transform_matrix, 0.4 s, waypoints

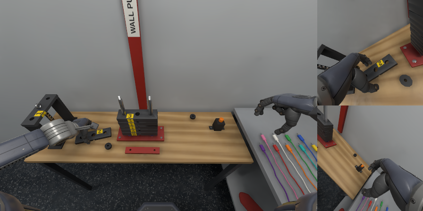R 373 -365 1050, 0 1 -100, 97 26 0, 63, tips 15 8 124, 24 86 126, 7 86 126, -10 40 66, -22 39 59. L 452 342 830, 0 1 -100, -97 -24 0, 69, tips 15 -5 124, 24 -88 125, 6 -89 125, -10 -40 66, -21 -39 59. Base. Head 0 48. Camera 111 0 1416, 67 0 -74, 0 -100 0
right matrix: -0.258 0.966 -0.001 0.373 0.966 0.258 0.007 -0.365 0.007 0.000 -1.000 1.050; gripper: 0.063; thumb: 0.015 0.008 0.124; index: 0.024 0.086 0.126; middle: 0.007 0.086 0.126; ring: -0.010 0.040 0.066; little: -0.022 0.039 0.059
left matrix: 0.237 -0.972 -0.002 0.452 -0.971 -0.237 0.012 0.342 -0.012 -0.001 -1.000 0.830; gripper: 0.069; thumb: 0.015 -0.005 0.124; index: 0.024 -0.088 0.125; middle: 0.006 -0.089 0.125; ring: -0.010 -0.040 0.066; little: -0.021 -0.039 0.059
base: 0.000 0.000 0.000
head: 0.000 0.832

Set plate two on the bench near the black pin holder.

right matrix: -0.258 0.966 -0.002 0.374 0.966 0.258 0.007 -0.365 0.008 0.000 -1.000 1.050; thumb: 0.015 0.007 0.124; ring: -0.010 0.041 0.065; little: -0.021 0.039 0.059
left matrix: 0.242 -0.970 0.004 0.478 -0.970 -0.242 0.011 0.351 -0.010 -0.006 -1.000 0.810; gripper: 0.068; thumb: 0.015 -0.004 0.124; index: 0.024 -0.089 0.125
base: -0.001 0.000 0.000
head: 0.002 0.832
